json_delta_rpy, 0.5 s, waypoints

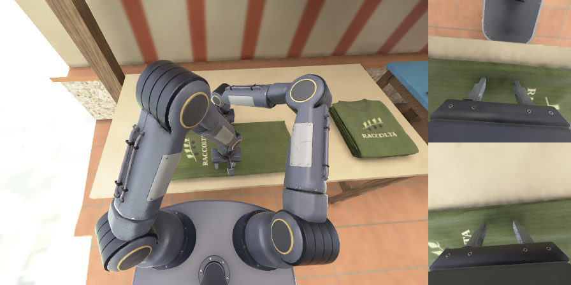R 544 -30 36, 0 0 -100, 7 -100 0, 60. L 344 -44 37, 0 0 -100, -7 100 0, 60. Base. Camera 42 0 732, 52 0 -86, 1 -100 0

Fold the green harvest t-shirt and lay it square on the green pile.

{"right": {"position": {"x": 0.3, "y": -0.6, "z": -18.5}, "rotation": {"roll": 0.5, "pitch": 0.1, "yaw": 0.0}}, "left": {"position": {"x": 0.3, "y": -0.7, "z": -17.9}, "rotation": {"roll": -0.4, "pitch": -0.4, "yaw": 0.0}}}
